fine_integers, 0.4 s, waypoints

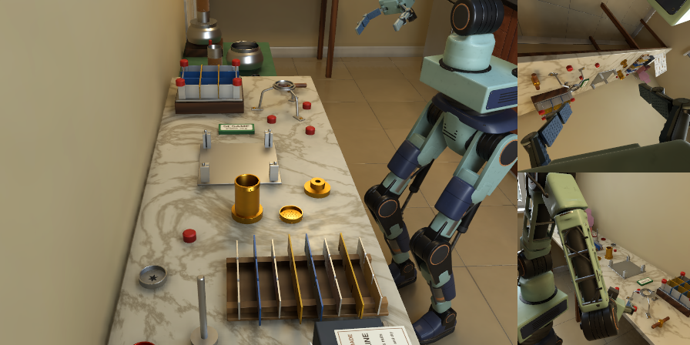R 175 -266 244, 78 43 -45, -33 90 29, 138. Base. Camera 1172 1083 704, -34 -78 -53, -92 39 1
17502,-26584,24359,-1766,20710,5238,13797,0,0,0

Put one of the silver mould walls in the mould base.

17554,-26499,24373,-1770,20723,5224,13799,3014,3582,-541
